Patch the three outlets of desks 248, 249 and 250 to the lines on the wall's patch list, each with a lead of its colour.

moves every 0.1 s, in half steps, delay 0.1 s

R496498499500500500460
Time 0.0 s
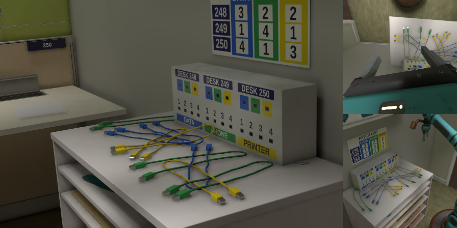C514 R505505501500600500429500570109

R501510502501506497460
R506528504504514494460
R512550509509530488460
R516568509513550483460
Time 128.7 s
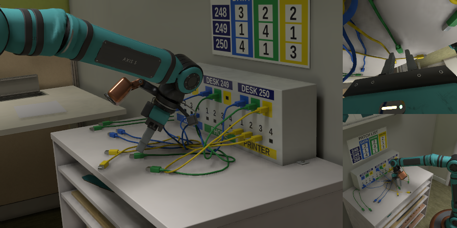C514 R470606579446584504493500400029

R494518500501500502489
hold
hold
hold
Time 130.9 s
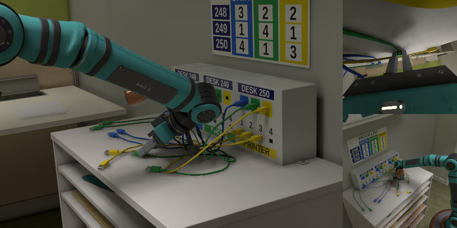C514 R471607582428562532459500409014

R518398496500508500500
R526366497500520500500
R533346499500540500500
R540340500499560498500
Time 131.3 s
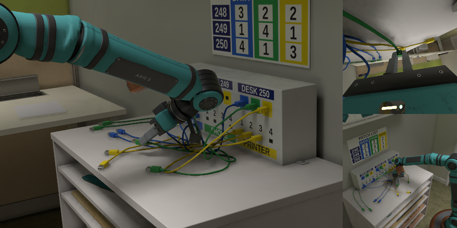C514 R474590581431562537453499412014

R543350501499576498500
R546364503499586498500
R548382504500594500500
R553398504500596500500
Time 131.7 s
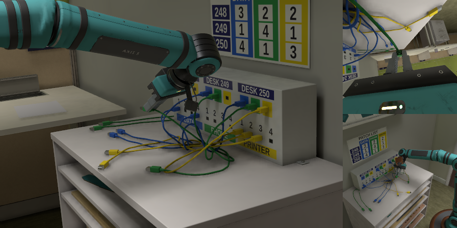C514 R481569582451563560422498437014

R557416505500598500500
R560434506500598500500
R562454505499598498500
R563474505499598498500
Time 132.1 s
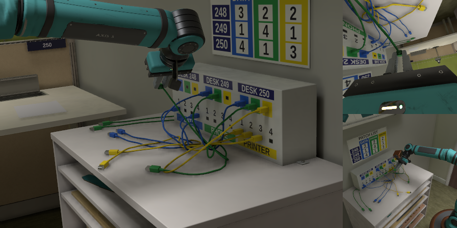C514 R490558583484563576402497482014

R563498505499598498500
R566516506500598500500
R563536505500594500500
R560548506500590500500
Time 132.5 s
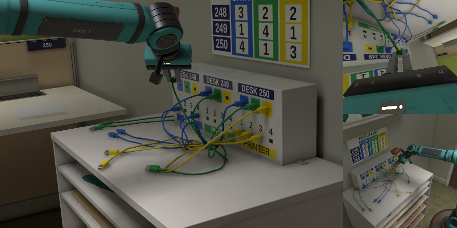C514 R498558583517564575403497525014

R553556506499582498500
R547558506499572498500
R541558507499564498500
R539564509499558498500
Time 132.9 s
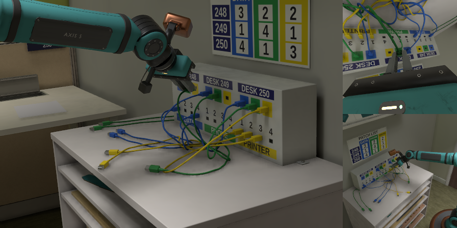C514 R507567584546565561422496563014

R543576512500554500500
R548588515500552500500
R553596517502546499500
R561602521502534499500
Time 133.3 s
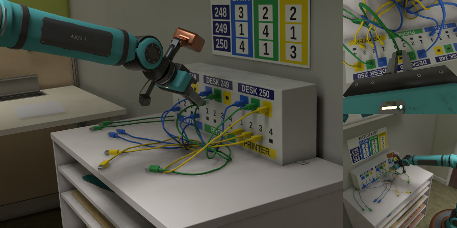C514 R513578586561566545443496582014

R559594523
R553576523
R540550517
hold
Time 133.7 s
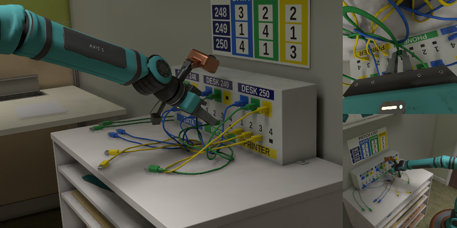C514 R522592589565565538453496588014

hold
hold
hold
R500500500499500498500
R503500501497500497500
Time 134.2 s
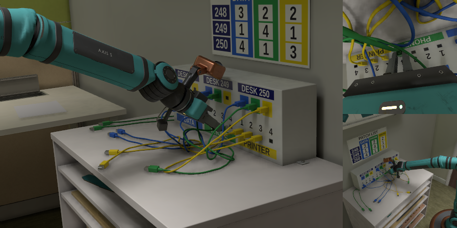C514 R524594590566565538453496588014

R506500504494500494500
R511500507
R513498506
R513498506497500499500
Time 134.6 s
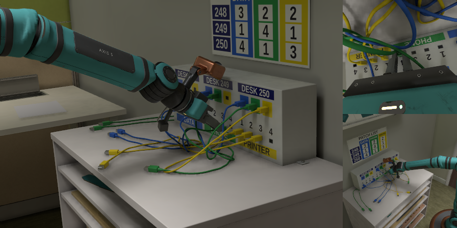C514 R526595591567564537453500588014

R512498504
R508496504
hold
R499498498
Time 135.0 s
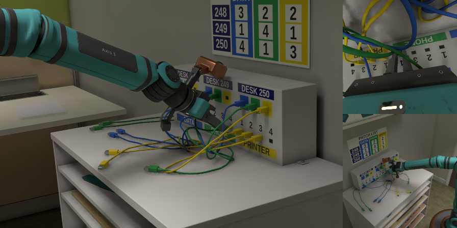C514 R527595592567565536452500588014

hold
hold
hold
hold
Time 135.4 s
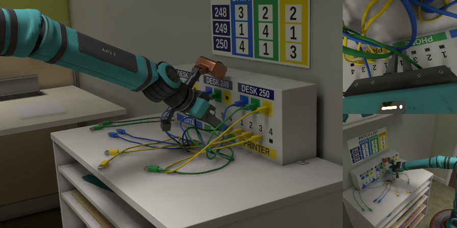C514 R527595592567565536452500588014

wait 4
R507498502500502500500
R514498503501502497500
R519498506
R522500507
R522500509
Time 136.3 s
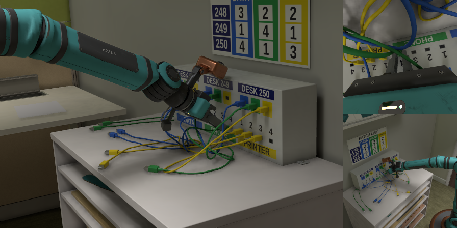C514 R528595592567564536453500588014

hold
R518500508
R517500507502500495500
hold
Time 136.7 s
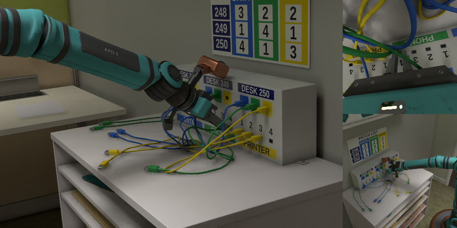C514 R528595593567565536453500588014

hold
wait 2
R504498499501502497500
R499498496500502500500
R496498495
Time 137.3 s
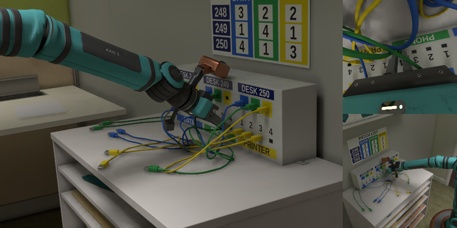C514 R529595593568564536453500588014

hold
hold
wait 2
R497496499500500500500
hold
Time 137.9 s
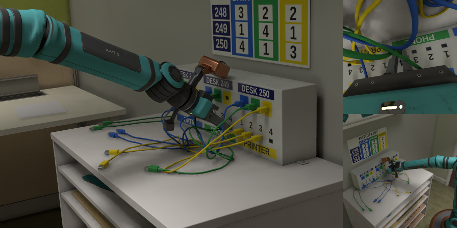C514 R529595593568564537452500588014

hold
hold
R497498499
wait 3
R497498499500500500512
hold
hold
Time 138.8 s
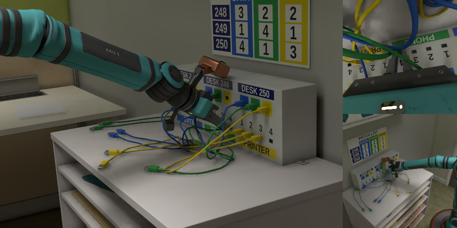C514 R529595593568564536453500588026

hold
R497492497
R485476488500502500500
R469450479500500500500
R452414466500494500500
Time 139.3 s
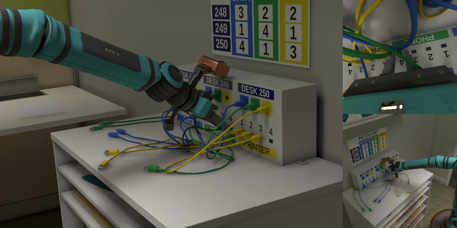C514 R528593592568564536453500588026

R440388458500486500500
R441386455500474500500
R446398458500464500500
R455412463500456500500
